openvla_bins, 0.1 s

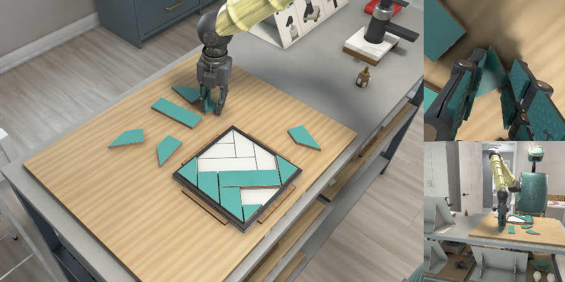R 4 -105 1132, -2 67 74, 96 21 -17, 28. Base. Camera 1675, 2 -67 -74

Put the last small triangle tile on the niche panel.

128 128 128 128 128 128 30 128 128 128
